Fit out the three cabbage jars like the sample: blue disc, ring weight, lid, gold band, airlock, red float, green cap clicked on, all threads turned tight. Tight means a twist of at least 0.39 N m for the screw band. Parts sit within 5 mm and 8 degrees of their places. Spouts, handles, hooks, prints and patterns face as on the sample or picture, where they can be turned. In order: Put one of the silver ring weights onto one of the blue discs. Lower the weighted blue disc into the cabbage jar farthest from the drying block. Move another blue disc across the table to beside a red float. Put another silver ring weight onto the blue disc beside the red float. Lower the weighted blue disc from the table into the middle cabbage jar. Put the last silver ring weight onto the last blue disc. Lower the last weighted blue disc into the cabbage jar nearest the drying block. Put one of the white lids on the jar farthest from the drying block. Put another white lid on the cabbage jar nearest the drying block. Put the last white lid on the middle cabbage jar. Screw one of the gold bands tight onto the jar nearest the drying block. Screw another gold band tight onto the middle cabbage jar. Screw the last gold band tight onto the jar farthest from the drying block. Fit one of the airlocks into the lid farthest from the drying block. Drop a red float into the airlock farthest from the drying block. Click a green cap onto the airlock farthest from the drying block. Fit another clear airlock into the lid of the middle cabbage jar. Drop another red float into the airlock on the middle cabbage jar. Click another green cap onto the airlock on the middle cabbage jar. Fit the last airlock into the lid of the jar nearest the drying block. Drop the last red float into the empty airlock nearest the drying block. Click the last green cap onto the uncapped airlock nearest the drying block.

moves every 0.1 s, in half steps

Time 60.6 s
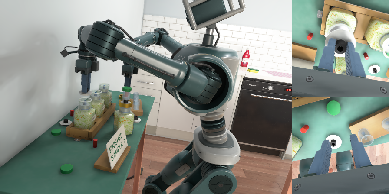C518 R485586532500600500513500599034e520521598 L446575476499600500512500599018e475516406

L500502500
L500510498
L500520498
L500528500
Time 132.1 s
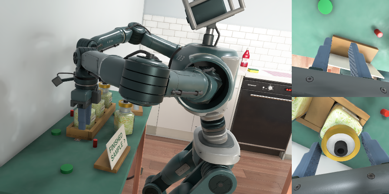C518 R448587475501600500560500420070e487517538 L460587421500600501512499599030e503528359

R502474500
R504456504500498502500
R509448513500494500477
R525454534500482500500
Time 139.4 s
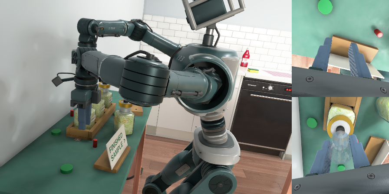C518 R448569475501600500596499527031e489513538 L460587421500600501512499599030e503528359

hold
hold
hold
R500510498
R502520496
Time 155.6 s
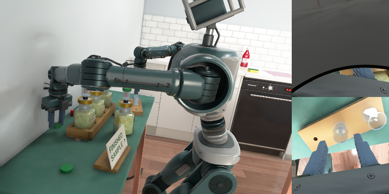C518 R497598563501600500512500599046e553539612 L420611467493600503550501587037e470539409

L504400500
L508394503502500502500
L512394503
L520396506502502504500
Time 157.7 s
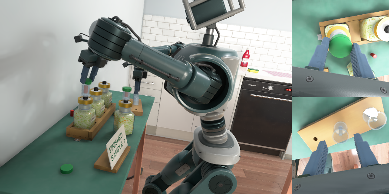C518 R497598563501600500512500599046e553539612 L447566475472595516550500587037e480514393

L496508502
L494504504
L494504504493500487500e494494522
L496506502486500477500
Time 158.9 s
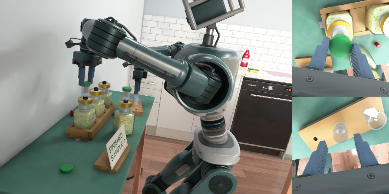C518 R497598563501600500512500599046e553539612 L446568475494600504550500587037e476515403

L500514500
L502524498498500498500
L502532498
L502540498
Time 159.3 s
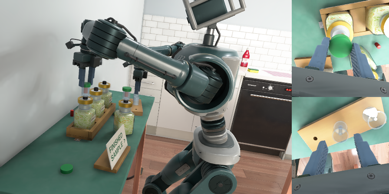C518 R497597563500600500512500599046e553539612 L446569476493600504549500587037e476515403

L502546498498500496500
hold
hold
L500538498
L500532498
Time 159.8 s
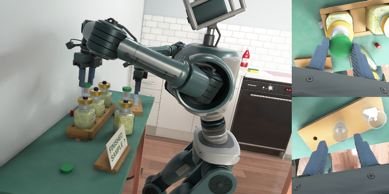C518 R497598563500600500512500599046e553539612 L446569475493600504549500587037e476516403

L500518498498502496500
L500504500498502498500
L500496500
L500490500500500500500
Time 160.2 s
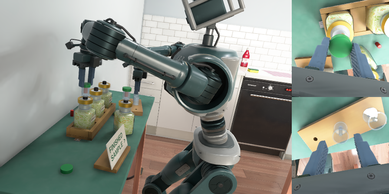C518 R497598563501600500512500599046e553539612 L446569475494600503550500587037e476516403

hold
hold
L500490500
hold
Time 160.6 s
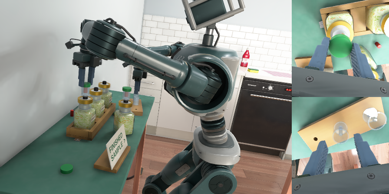C518 R497598563501600500512500599046e553539612 L446569475494600504550500587037e476516403

hold
hold
L502498500
L502502500
R500500500 L500506500
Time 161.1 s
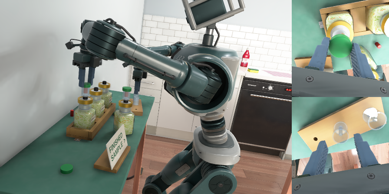C518 R497598563501600500512500599046e553539612 L446569475494600504550500587037e476516403

L500506500
L500504500
L500500500500500500510
L500500500500500500509
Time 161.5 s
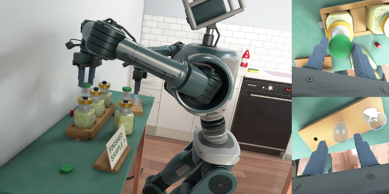C518 R497598563501600500512500599046e553539612 L446569475494600504550500587046e476516403

hold
hold
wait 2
R500510500 L500488500
R502524500502500500500 L500472498e506482500
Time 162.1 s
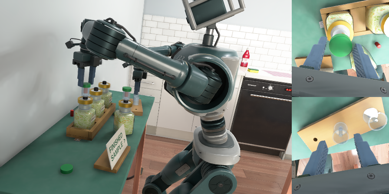C518 R497599563501600500512500599046e553539612 L446568475494600504550500587046e476515403

R502542500 L501460488500498500500
R502552500 L502462470500494498506
R502554500 L503482438500490498500
R500546500500502500500 L503508410498484498500
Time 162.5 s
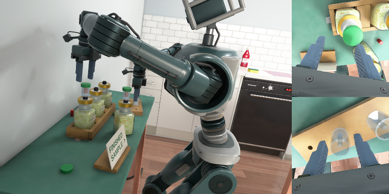C518 R497609563501600500512500599046e552541612 L447562467494600503545500589052e479512398

R500530500 L504530394498482498500
R500516500500500500478 L504544392498482496500e535524414
L506552394498482496500e538526419
L506556398498482496500
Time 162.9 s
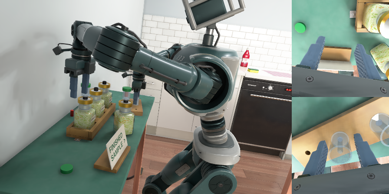C518 R497612563501600500512500599046e551542612 L448571444496600502533500594052e486517380

R500500500 L503562402498482498500
L503570404498484498500
L505574410498484496500
L505578414498486496500
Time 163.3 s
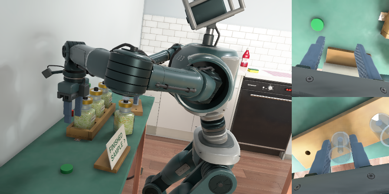C518 R497612563501600500512500599032e551542612 L449586425499600501521499598052e494526366

L504584422498486498500
L503590430500488498500e533530468
L504592446500490498500
R500500500500500500490 L501586462500494500500
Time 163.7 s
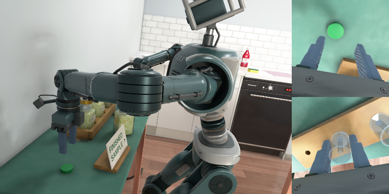C518 R497612563501600500512499599031e551542612 L450605411500600500514500599052e501533359

L502568478
L501544490498498500500
L500520498
hold
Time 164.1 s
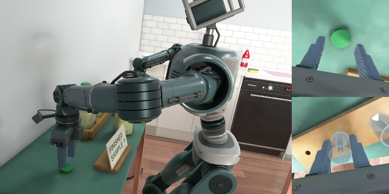C518 R497612563501600500512500599031e551542612 L450613409500600500512500599052e501537359

hold
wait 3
R500488500
R500472500
R498452498e504484498
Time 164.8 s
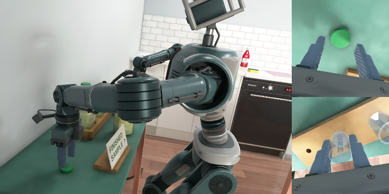C518 R497610563501600500512500599031e552541612 L450613409500600500513500599052e501537359

R493436491
R476428472
R460426451
R447428436
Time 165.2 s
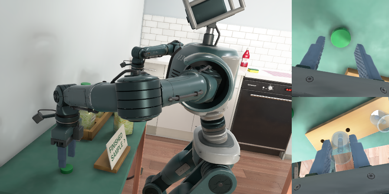C518 R493596557501600501512499599031e545536611 L450613409500600500512500599052e501536359

R443434429e404454467
R439440427e405448457
R438442425e409454451
R438444423e414462445
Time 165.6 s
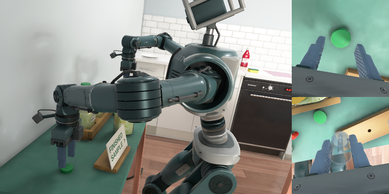C518 R480582542501600501512499599031e525527602 L450613409500600500513500599052e501537359

R438448423e420464440
R436452423e425464432
R434454421
R434458419
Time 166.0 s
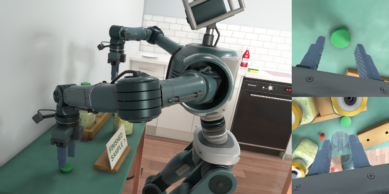C518 R467572526501600501512499599031e509519588 L450613409500600500513500599052e501537359

R434464419
R436476423
R443486431
R461502453
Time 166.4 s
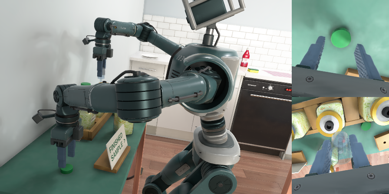C518 R454566509502600501512499599031e497517571 L450613409500600500512500599052e501537359

R478514476
R490514493
hold
hold
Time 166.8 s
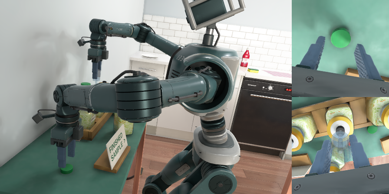C518 R451568506501600500512499599031e494518567 L450613409500600500513500599052e501537359

R502500500
R502502500
R502510500
R502518500
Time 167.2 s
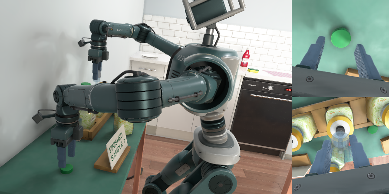C518 R452570506501600500512499599031e494518568 L450613409500600500513500599052e501537359

R500522500
R500522500498500502500e502504506
R500526500
R500528500
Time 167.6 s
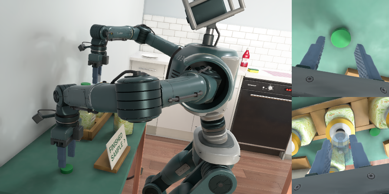C518 R452575506500600500512500599031e494519569 L450613409500600500512500599052e501537359

R502534500500500498500
R502536500500500496500
R502536500
R502544500502500496500
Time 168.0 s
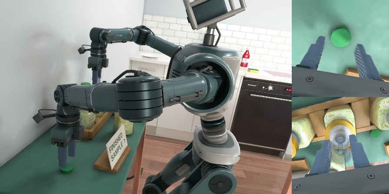C518 R452577506500600500512500599031e494521569 L451613409500600500513500599052e501537359

R502546500
R502546500500500496500
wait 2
R502536500
R502524500500500498500
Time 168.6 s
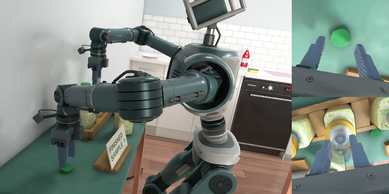C518 R452577506501600500512500599031e494521568 L450613409500600500513500599052e501537359

R502514500
R502504500500500500510
R502502500
hold
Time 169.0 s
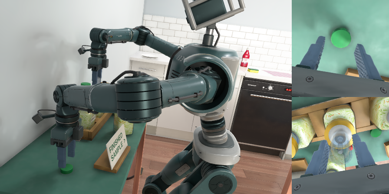C518 R452578506501600500512500599041e494521569 L450613409500600500513500599052e501537359

hold
hold
hold
R500488500
R500474500
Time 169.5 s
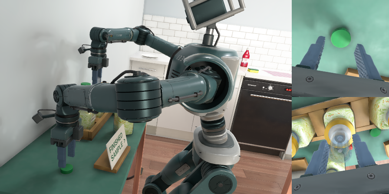C518 R452576506501600500512500599041e494521569 L450613409500600500512500599052e501537359

R500452500
R502438500
R510442499500502498500
R524460498498506496489e512474503
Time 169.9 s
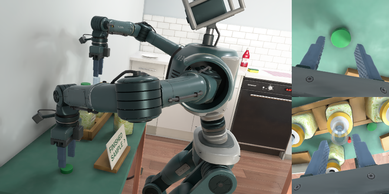C518 R453565506502600500513500599041e495516568 L450613409500600500512500599052e501537359

R550492500497514490500
R572522500497520484500
R582554498497522482500
R580572498495520484500
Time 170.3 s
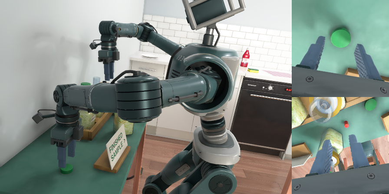C518 R468571506511599497527500596030e498517573 L450613409500600500513500599052e501537359

R570586499495518486500
R558594498495514488500e502540522
R544600497497510490500
R532602498498508494500
